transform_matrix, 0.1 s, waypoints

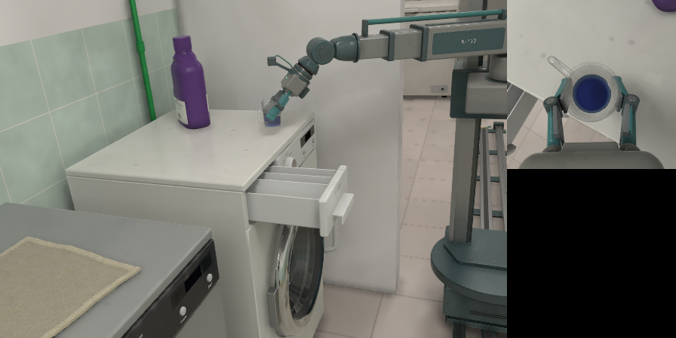R 438 -656 919, 35 -61 -71, -87 -49 -1, 55. Base. Camera 1729 -109 1323, -83 -40 -38, -39 91 -10
matrix: 0.348 -0.870 0.350 0.438 -0.621 -0.494 -0.609 -0.656 0.702 -0.005 -0.712 0.919; gripper: 0.055
base: 0.000 0.000 0.000

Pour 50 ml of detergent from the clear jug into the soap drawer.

matrix: 0.401 -0.789 0.465 0.539 -0.651 -0.603 -0.461 -0.584 0.644 -0.118 -0.756 0.925; gripper: 0.049
